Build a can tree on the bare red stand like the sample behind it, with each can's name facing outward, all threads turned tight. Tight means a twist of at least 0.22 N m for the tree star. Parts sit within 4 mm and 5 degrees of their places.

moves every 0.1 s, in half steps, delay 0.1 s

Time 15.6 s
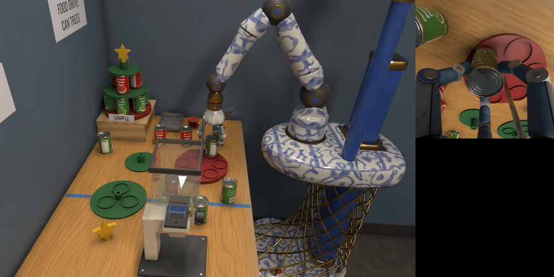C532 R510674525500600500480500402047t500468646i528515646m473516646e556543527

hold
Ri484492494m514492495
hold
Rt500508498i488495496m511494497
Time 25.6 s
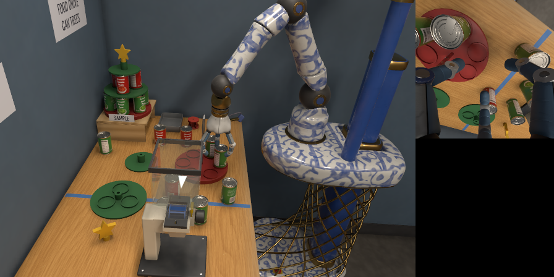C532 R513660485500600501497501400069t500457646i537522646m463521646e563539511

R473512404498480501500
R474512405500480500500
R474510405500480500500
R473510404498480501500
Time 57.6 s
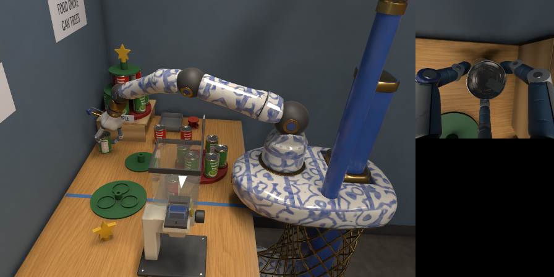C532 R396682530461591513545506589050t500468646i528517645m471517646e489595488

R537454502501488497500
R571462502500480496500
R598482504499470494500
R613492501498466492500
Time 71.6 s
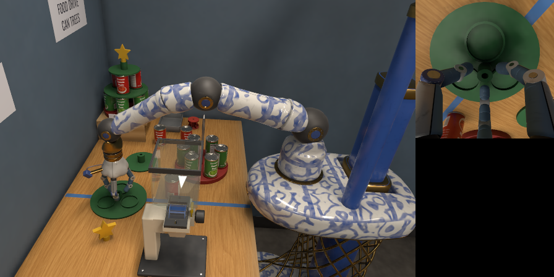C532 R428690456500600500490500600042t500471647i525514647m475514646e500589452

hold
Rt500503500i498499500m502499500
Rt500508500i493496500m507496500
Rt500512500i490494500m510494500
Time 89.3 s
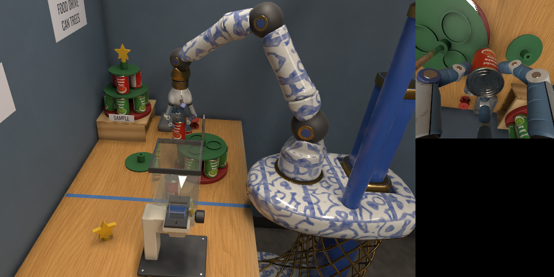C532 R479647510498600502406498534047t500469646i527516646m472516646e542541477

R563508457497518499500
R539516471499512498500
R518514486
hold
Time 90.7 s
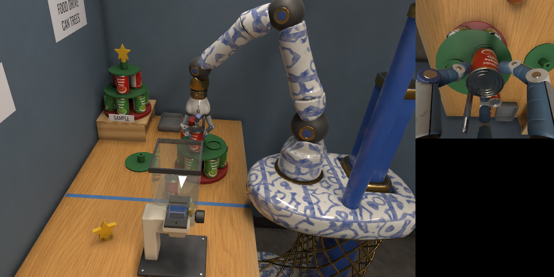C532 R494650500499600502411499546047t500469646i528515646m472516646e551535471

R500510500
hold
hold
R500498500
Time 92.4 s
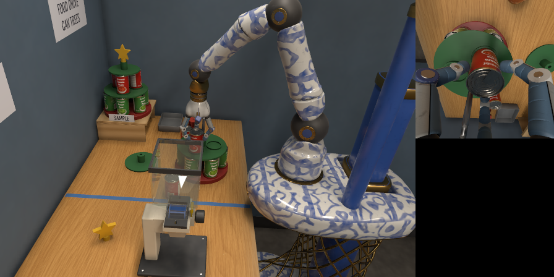C532 R494652500499600501411499546054t500465646i530517646m469518646e550536471

R493446499500498500500t500495500i504503500m496502500
R478436496500496500500t500493500i506504500m494503500
R460452487499496498500
R446500474499494498500
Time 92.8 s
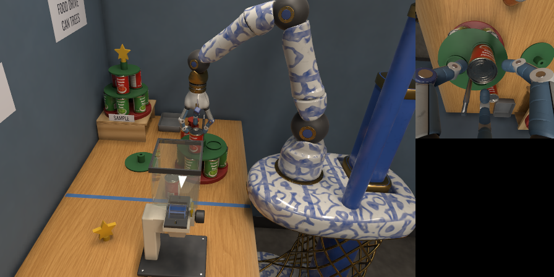C532 R491642499499600502411498545062t500461646i534519646m466520646e554534469

R444544457500490500500t500498501
R457560441500488500500
R469558430498488501500
R478554426498490501500
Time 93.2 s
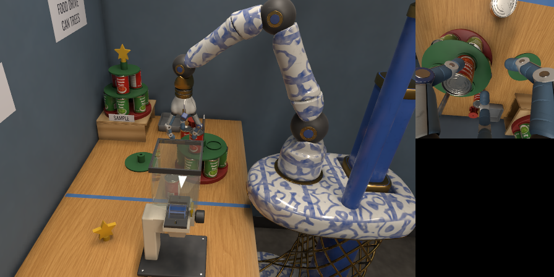C532 R481648490500600501408500539070t500457647i537521646m463521646e545538469

R482554424498490501500
R483554423498490501500
R485550427498490501500
R488540441500492500500
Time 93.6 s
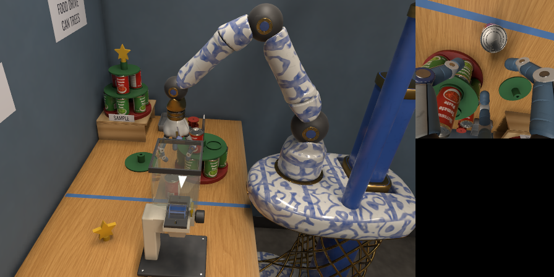C532 R476660473500600500405500532070t500457647i537521646m463521646e536542465

R493526461500496500500
R497512481
hold
hold
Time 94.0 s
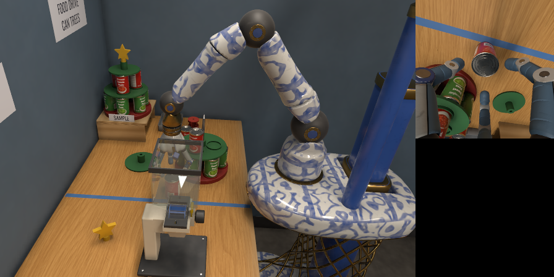C532 R475666464500600500404500528070t500457647i537521646m463521646e532545462

R498524501
R498550501
R498558501498502501500
R500552500
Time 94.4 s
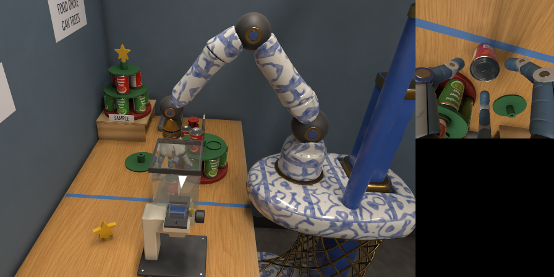C532 R474672464501600500404500529070t500457647i537521646m463521646e528548462

R502530499
R500510500
hold
Rt500503500i498499501m502499501
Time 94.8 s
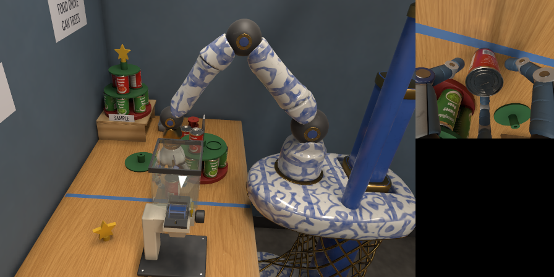C532 R474679464500600499404500529070t500457647i537521646m463521646e524551463

Rt500509500i493496501m507496501
Rt500512499i490494500m510494500
Rt500512500i489494500m511494500
Rt500503499i496498499m504498499
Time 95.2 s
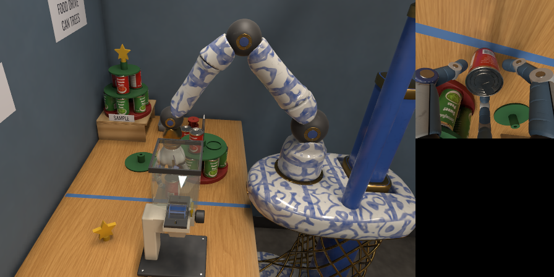C532 R474679464500600499404500529057t500464647i532518647m468518647e524551463

Rt500506498i492496497m508495497
Rt500511496i486492494m515491494
Rt500514495i483490493m517490493
hold
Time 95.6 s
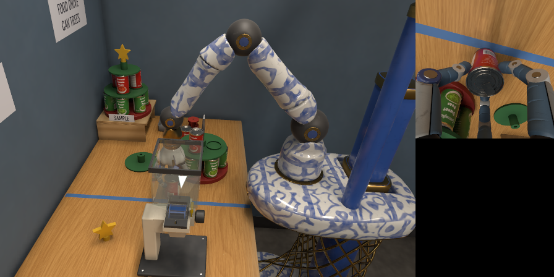C532 R474679464500600499404500529048t500468646i528516646m473516646e524551463

hold
R500468500
R500436500
R502412499
R500400504502500499500
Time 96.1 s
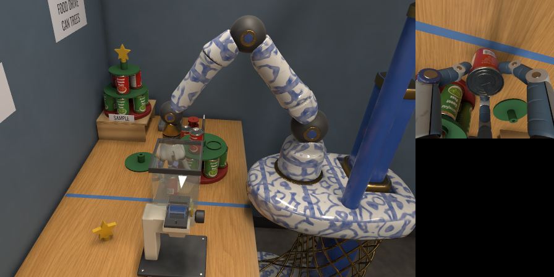C532 R474673464500600499404500529047t500469646i527516646m473516646e528548463

R500400522
R499410543
R495434570500504500500
R494458590500506500500
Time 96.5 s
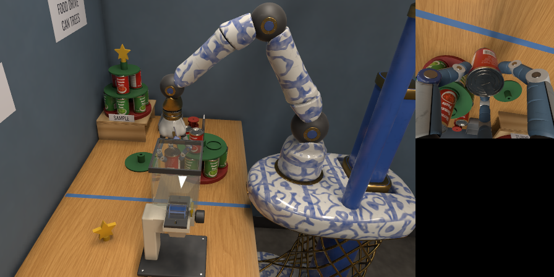C532 R474652469500600500404500529047t500469646i527516646m473516646e540540463

R494480602499506498500
R494494604
R493498605502504499500
R495498606503506501500
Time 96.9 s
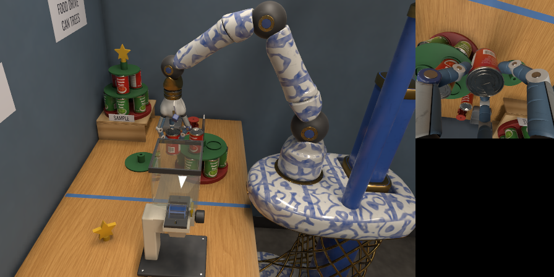C532 R473646490500600499406501533047t500469646i527516646m473516646e540541470

R500498606501506502500
R507498602500506500500
R527498592502508499500
R551496573503508501500
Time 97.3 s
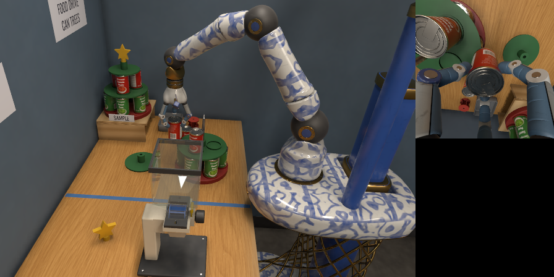C532 R473646513500600499407501537047t500469646i527516646m473516646e536545479

R577496533501506502500i485491494m516489493
R591498494500506500500
R574508478
R547518483
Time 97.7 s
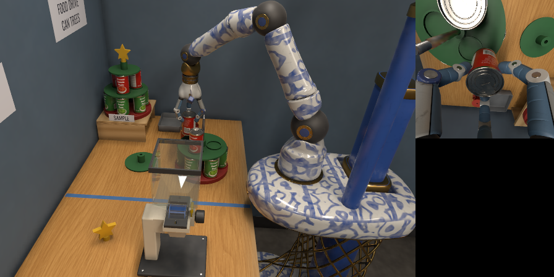C532 R488646522500600500409500542047t500469646i527516646m473516646e545541481

R521514494
hold
hold
hold
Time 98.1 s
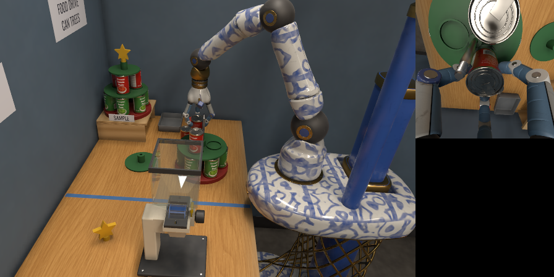C532 R494649520500600500409500542047t500468646i527516646m473516646e548539479

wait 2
R502500499500502500500
R502502499500504500500
R500506500
R500512500
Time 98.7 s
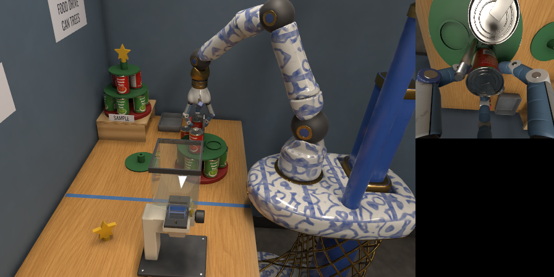C532 R494649520500600500410500543047t500468646i527516646m473516646e548539479

R500514500
R500512500
hold
hold
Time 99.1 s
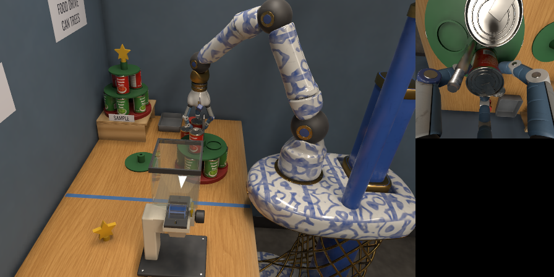C532 R494652520500600500410500544047t500468646i527516646m473516646e546540480

R500502500t500509497i489493496m512492495
Rt500503499i496498499m504497499
Rt500499500i501500500m499500500
Rt500499500i501501500m499501500
Rt500498500i501501500m499501500
Rt500498500i502501500m498501500
Rt500497500i502501500m498501500
Rt500499500
R500494500t500498500i502501500m497502500
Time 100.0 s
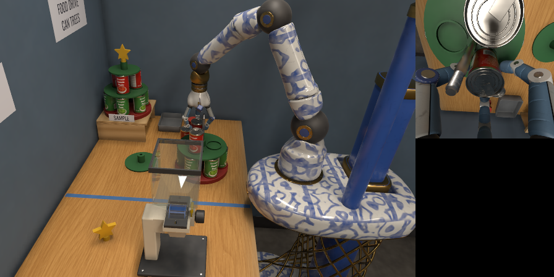C532 R494652520500600500410500544054t500465646i530518646m470517646e546540480

R500468500t500494500i506503500m494504500
R501444502500502500500t500493500
R506438520500512500500
R506452542500524500500m498501500
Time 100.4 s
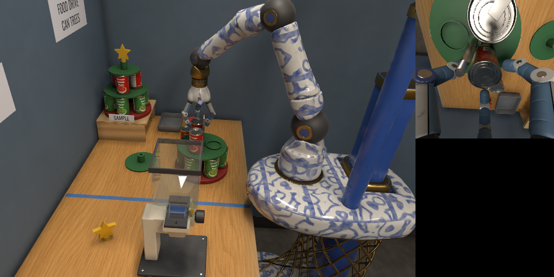C532 R494646520500600500410500544065t500459646i535520646m465520646e549538478

R505500563500536500500
R502546575500544500500
R487568576500548500500
R472572573500550500500t500500501i501501501
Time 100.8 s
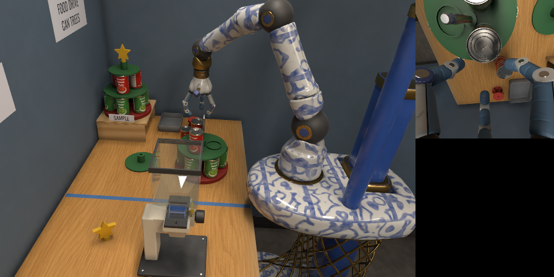C532 R495645532500600500424500565069t500457646i536521646m463521646e546541483

R455572566503552501500
R448570560503552501500
R451558545501544502500
R460542532502532504500
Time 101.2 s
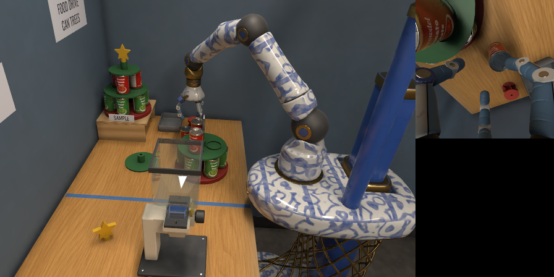C532 R487660547501600499455501589070t500457647i538522647m463521646e532555494

R477522516504518503500
hold
hold
R500500500
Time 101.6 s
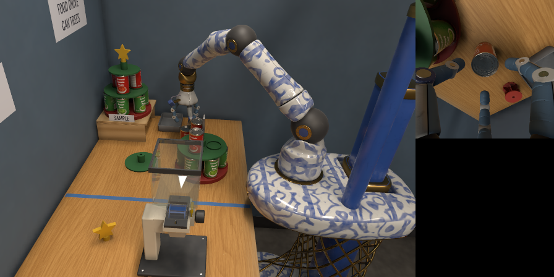C532 R481666551500600500470500595070t500457647i538522647m463521646e527562497

R498504501
R498526501
R500550500
R500560500
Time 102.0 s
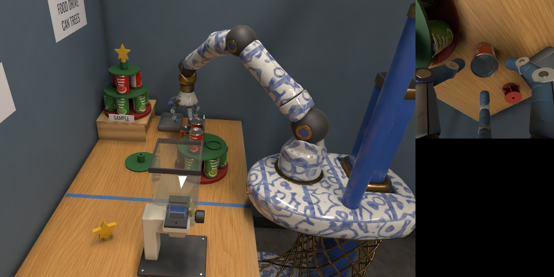C532 R481669551500600500469500595070t500457647i538522647m463521646e526563498

R500554500
R500532500
hold
hold
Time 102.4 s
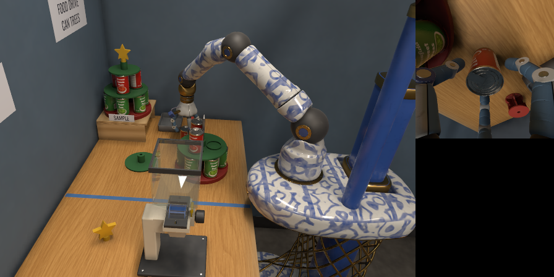C532 R481680551500600500469500595070t500457647i538522647m463521646e523568500

Rt500503500i497498500m502499501
Rt500509500i492496500m507496501
Rt500513500i489494500m510494500
Rt500512500i489494500m511494500
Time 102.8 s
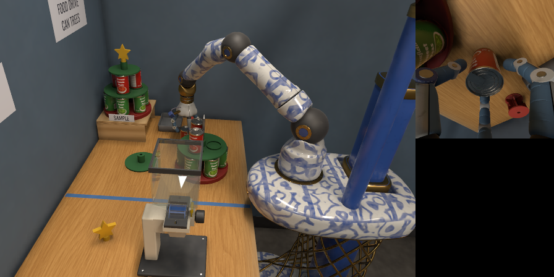C532 R481680551500600500469500595060t500463647i533519647m467519647e523568500

Rt500505498i494496498m506497498
Rt500507497i490494496m510494496
Rt500513495i484490493m517490493
Rt500514495i483490493m517490493
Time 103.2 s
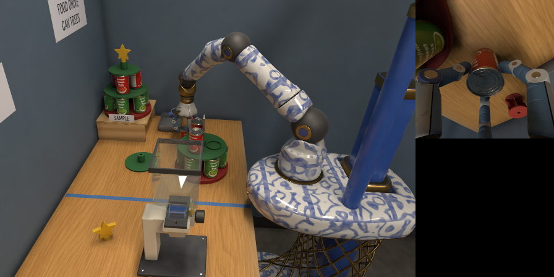C532 R481680551500600500469500595048t500468646i528516646m472516646e523568500

Ri483491493
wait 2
R500470500
R500438500499500498500
R502414499
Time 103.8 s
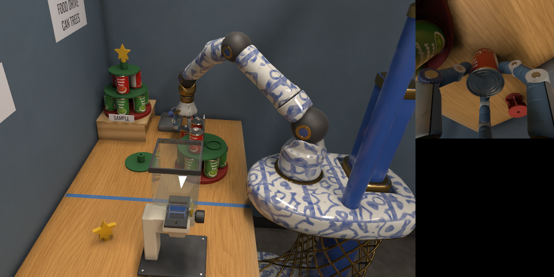C532 R481677551500600500469500595047t500469646i527516646m472516646e524567500

R505402497
R517402489498498501500
R533410481498492501500
R554430470500470500500
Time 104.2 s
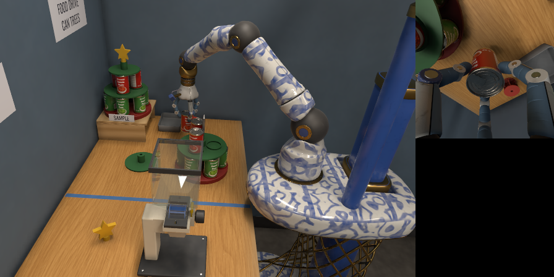C532 R483658550500600500469500595047t500469646i527516646m472516646e530557495

R573454458499448498500
R584476453499442498500
R589490450499442498500
R586496445499440498500
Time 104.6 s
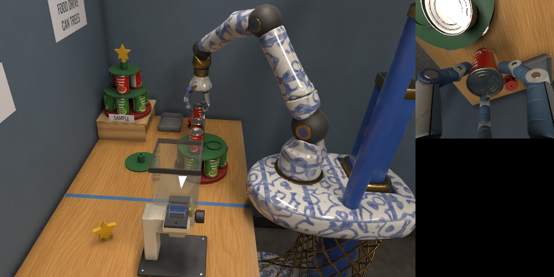C532 R497646542499600500440499580047t500469646i527516646m472516646e543544487

R581498439499436498500
R564500427499436498500
R541500418499438498500
R505498412499442498500
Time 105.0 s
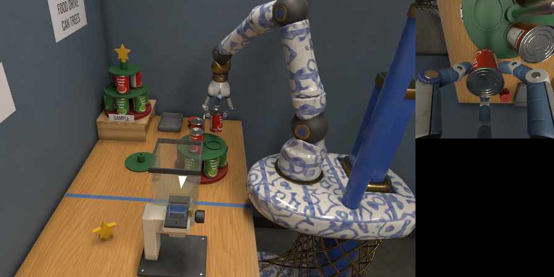C532 R514646529499600501411499545047t500469646i527516646m472516646e558535479

R476500413499446498500
R471510434498460496500
R481520458497476499500m516489493
R490514480498488501500
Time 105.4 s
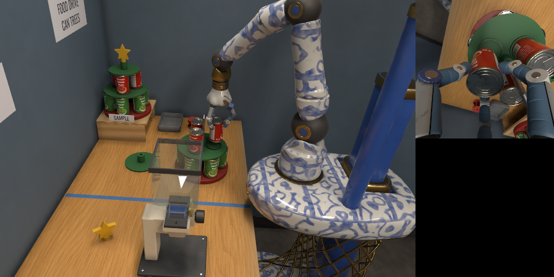C532 R512647512500600501400500508047t500469646i527516646m472516646e562532472

hold
hold
hold
hold
R500500500
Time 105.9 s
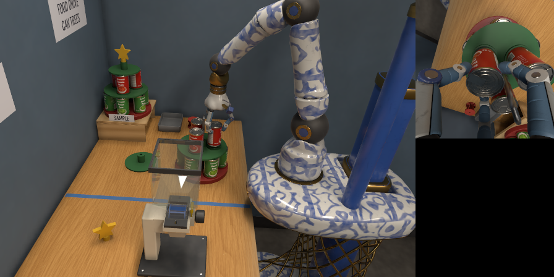C532 R511649509500600500400500502047t500469646i527516646m472515646e561532472

hold
R500500500
R500504500
R500508500
R500512500
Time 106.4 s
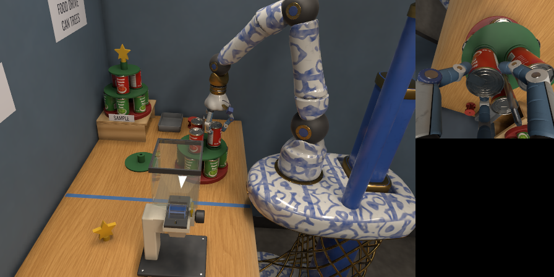C532 R511649509500600500400500502047t500469646i527516646m472515646e561533472

R503512501
R503508501
R500504500
hold
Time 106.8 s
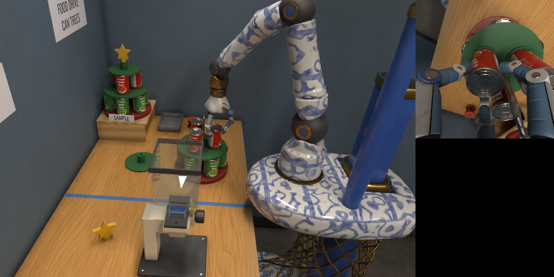C532 R511652509500600500400500502047t500469646i527516646m472515646e559533473

hold
Ri485490494m517491493
Rt500507498i492495497m509495497
Rt500501500i499500500m500499500
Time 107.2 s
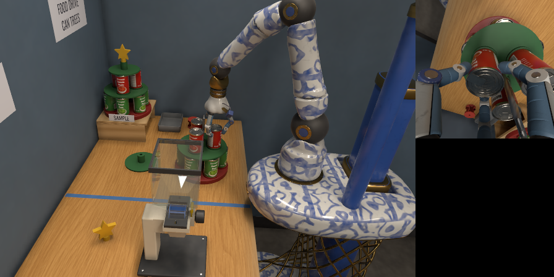C532 R511652509500600500400500502047t500469646i527516646m472516646e559533473

Rt500499500i500501500m499500500
Rt500498500i501501500m498500500
Rt500498500i502501500m499501500
Rt500498500i502501500m498501500
Rt500498500i502501500m498501500
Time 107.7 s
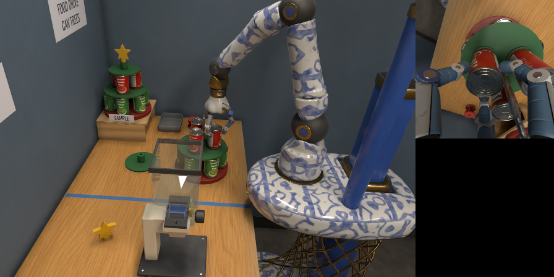C532 R511652509500600500400500502053t500466646i530517646m470517646e559533473

Rt500498500m498501500
Rt500498500i502501500m499501500
hold
R500484500t500499500m500501500
R500456500
R498430501t500505500i496498500m504498500
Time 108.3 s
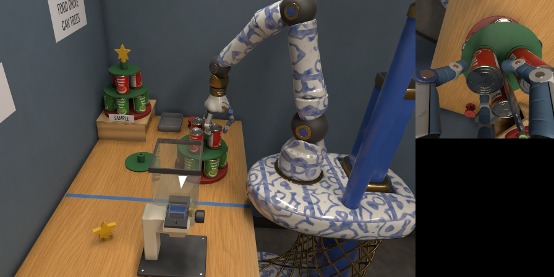C532 R511649509500600500400500502058t500463646i532519646m468518646e560533473

R496410500
R474414502500502500500t500505500i496498500m504498500
R441438503t500501500i499499500
R412466504t500506498i493496498m507496498
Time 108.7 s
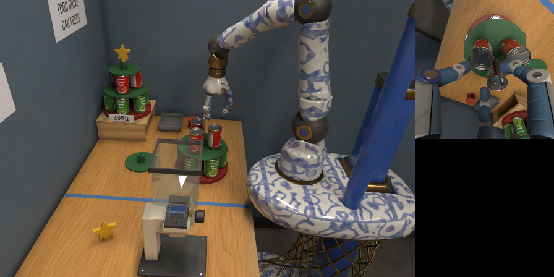C532 R507632509499600500400499503049t500468646i528517646m472516646e567531468

R400488506t500501500i499499500m502499500
R395498506500502500500t500506499i493496498m507496498
R395500506t500498501i502501501m498501501
R395502506
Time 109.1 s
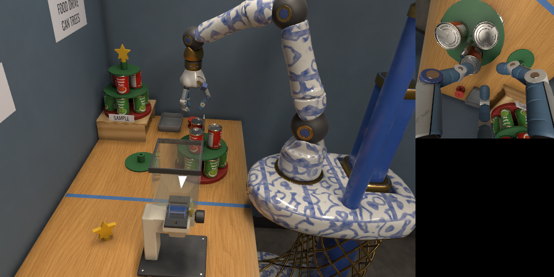C532 R485629511501600500400501504039t500472646i524514645m477513645e554535473

R395502506501502502500e427544533
R393502505
R394500507
R394502507
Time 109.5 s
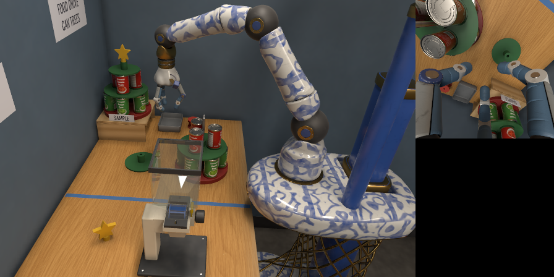C532 R462629512501600500400501505045t500469646i527516646m474515646e537545480

R394502507501502502500
R404520506
R425552502
R452578502
